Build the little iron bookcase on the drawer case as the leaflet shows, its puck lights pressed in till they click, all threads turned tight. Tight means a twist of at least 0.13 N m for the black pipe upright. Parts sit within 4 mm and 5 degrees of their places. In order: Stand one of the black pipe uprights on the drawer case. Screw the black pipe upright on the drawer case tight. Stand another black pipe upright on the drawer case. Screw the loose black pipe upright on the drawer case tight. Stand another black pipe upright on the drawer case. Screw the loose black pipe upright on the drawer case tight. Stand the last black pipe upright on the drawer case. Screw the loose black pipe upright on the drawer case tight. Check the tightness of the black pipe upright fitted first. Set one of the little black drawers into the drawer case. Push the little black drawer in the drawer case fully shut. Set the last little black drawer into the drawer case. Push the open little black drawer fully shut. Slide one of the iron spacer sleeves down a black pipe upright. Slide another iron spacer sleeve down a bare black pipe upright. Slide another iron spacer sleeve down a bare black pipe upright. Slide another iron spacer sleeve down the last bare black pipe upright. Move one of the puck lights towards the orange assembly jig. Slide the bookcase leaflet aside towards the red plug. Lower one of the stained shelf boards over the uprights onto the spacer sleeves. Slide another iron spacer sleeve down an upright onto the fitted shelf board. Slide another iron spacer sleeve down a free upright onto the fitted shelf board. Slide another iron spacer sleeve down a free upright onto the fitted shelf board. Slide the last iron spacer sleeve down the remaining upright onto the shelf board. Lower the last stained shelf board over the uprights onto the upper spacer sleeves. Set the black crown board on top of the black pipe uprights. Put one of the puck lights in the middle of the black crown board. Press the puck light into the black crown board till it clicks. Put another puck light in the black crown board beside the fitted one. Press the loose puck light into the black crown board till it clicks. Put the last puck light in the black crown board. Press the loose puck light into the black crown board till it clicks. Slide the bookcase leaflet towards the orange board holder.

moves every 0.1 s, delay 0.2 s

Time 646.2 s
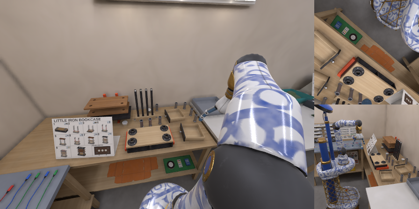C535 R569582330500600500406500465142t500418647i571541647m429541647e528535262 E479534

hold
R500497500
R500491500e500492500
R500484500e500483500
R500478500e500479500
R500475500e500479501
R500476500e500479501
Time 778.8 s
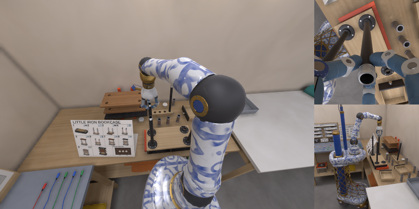C546 R491613358499600500581500558014t500485644i516504644m491510644e530535289 E494546

Ri458490468m525473472
hold
R499499502500503500500
R500500502500518500500
R500500502500531500500t501528482i458491468m525472472
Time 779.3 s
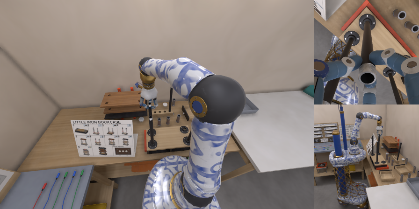C546 R491613358499600500594501535014t500485644i517503645m492511644e530535288 E494546

R500499501500524499500t501528481i458492467m525470471
hold
R500499500500502500500t501528481i458494468m523467470
Rt501528482i458495469m523466470
R501499500500503500500t501528482i458496469m523465470
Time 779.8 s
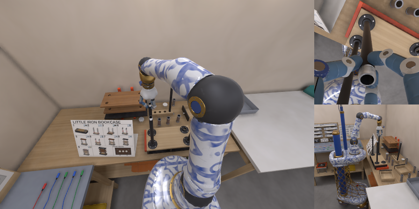C546 R491613358500600500600500504014t500485644i515501644m493513644e529535288 E494546

R501499500500516500500t502528481m523464469
R500499499500528500500t502528481i459498470
R500499499500521500500t502528481m522463468
Rt502528481i460501471m521461468
R500499497t502528481i461503472m521459468
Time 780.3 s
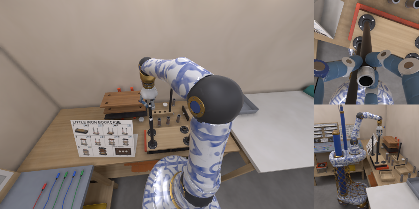C546 R491613358500600500598500483013t500485644i513499643m493514644e529535288 E494546

R500499497501501500500t502528481i461504472m521458467
Rt502528481i461505472
Rt502528481i461506473
Rt502522487i467499477m523466472
Rt501508496i490498495m510489493
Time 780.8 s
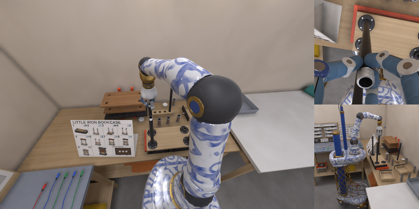C546 R491613359500600500597500475012t500486644i512499643m492515644e529535288 E494546

Rt500499500i501500500m500500501
Rt500499500i501501500m498500500
Rt500499499i500502499m497500500
Rt500499499i500503499m497500500
R500500498500497500500t500495500i504507501m493501501
R500499499500482500500t500492501i506511502m489499501
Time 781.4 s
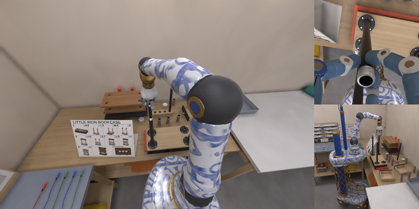C546 R491613359500600501597500475019t500483644i516498643m491517644e529535288 E494546

R500499499500469500500t500493502i507513503m490498502
R501500500500477500500t500497501i505510502m493497501
R501500500500491500500t500499501i502504501m497498501
R500500500i500501501m498499501
Rm499499501
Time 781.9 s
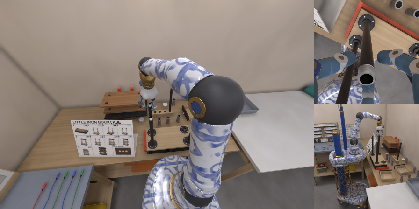C546 R491613358500600501600500507035t500475646i523513646m480514646e529535288 E494546

Rt500502500i498499500m501498500
R500499500t500507500i494497500m506495500
R499499500499500500500t500511500i490494500m509494500
R499499500t500507497i489494495m511494495
Rt500500501i499499500m502499500
R500499500500501500500t500505498i492496496m508496496
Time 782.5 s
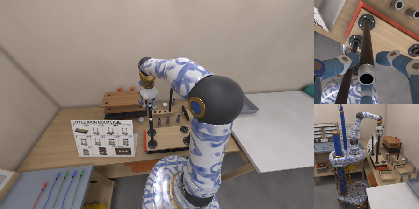C546 R491612358500600500600500508024t500481646i518510647m483510647e529535288 E494546

Rt500518492i478487487m522488487
Rt500529482i465480472m535480471
Rt500530479i463478466m537479466
Rt500529480i464479468m536479468
Rt500528481i465479469m535480469
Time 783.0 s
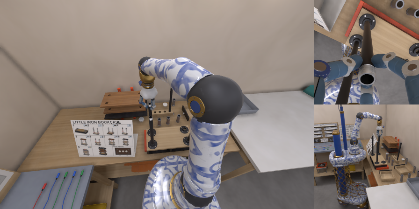C546 R491613358500600500600500507014t500486645i514508645m487508645e529535288 E494546

Rm534480469
R500499501500502500500t500527482i465480470m534480470
R500499501500511500500
R500499500500522500500
R500499500500527500500
R500499501500526500500
R500499501500517500500i462485470m530476471
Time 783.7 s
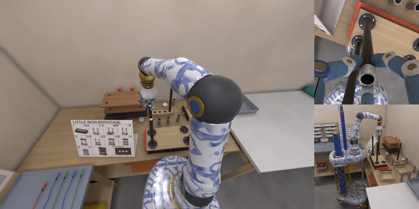C546 R491613358500600500600500490014t500486645i515506645m489509645e529535288 E494546

hold
Rt500526483i460488471m527475473
Ri460489471
R501499502501504500500m526474473
R501499502500523499500i460490471
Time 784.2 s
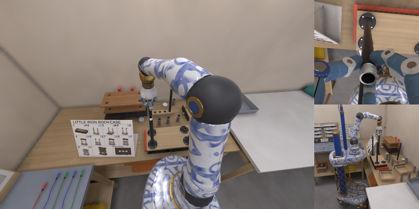C546 R490613358500600500594500466014t500486645i517503645m491511645e528535288 E494546

R501499502500540499500m525473473
R501499502500531500500t501525484i459493471m524471474
Rt501525484i460495472m523468473
Rt501524485i459497473m522467473
Rt501524485i459498473m521466473
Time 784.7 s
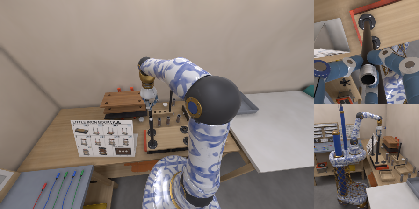C546 R491613358500600500574500433014t500486645i516500645m493514645e528535288 E494546

Rt501519489i467497480m519472480
Rt500507497i489498495m507492495
Rt500499500i501500500m500501500
Rt500499500i501501500m499500500
Rt500499500i501502500m499500500
Rt500499500i501502500m498500500
Rt500494500i504505501m493501500
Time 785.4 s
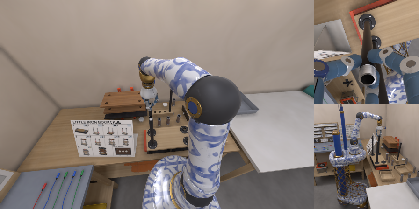C546 R491613358500600500573500432019t500484645i518500645m491516645e528535288 E494546

Rt500486500i508510501m485504500
Ri507511501m486501501
Rt500493501i505509501m490499501
hold
Rm498498501
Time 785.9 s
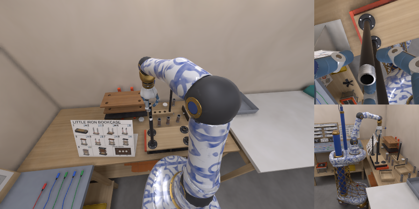C546 R491612358500600500573500432041t500470646i525511646m478517646e528535288 E494546

R500498500i500502500
R500487500m499499500
R501476501i500501500
R505470505501498499500
R510470512501495499500
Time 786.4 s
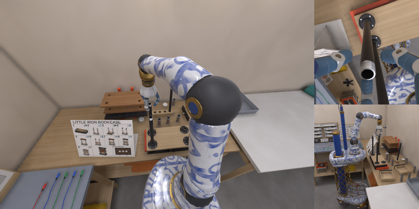C546 R491609358500600500573500432044t500470647i526515647m475515647e528535287 E494546

R520482524502489499500
R529497534504485498500
R533504538504483498500
R533505538505482498500
R534505539505482498500e511507520
